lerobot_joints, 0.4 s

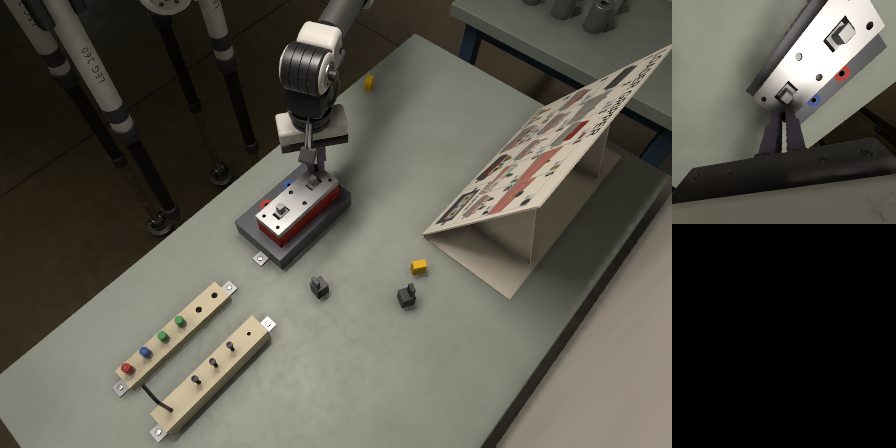R joints -60 90 85 128 87 95 149, 619 -22 105, 0 0 -100, -59 -81 0, 8. Torso joints 667. Base. Camera 1019 -389 823, -35 36 -87, 74 67 -2
{"j1.pos": -60.2, "j2.pos": 89.9, "j3.pos": 84.6, "j4.pos": 127.6, "j5.pos": 86.8, "j6.pos": 94.6, "j7.pos": 148.7, "grip.pos": 7, "t1.pos": 666.7, "forward.pos": 0.0, "left.pos": 0.0, "turn_left.pos": 0.0}

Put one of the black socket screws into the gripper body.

{"j1.pos": -60.2, "j2.pos": 89.4, "j3.pos": 84.5, "j4.pos": 127.7, "j5.pos": 87.2, "j6.pos": 95.0, "j7.pos": 158.9, "grip.pos": 0, "t1.pos": 666.5, "forward.pos": 0.0, "left.pos": 0.0, "turn_left.pos": 0.0}
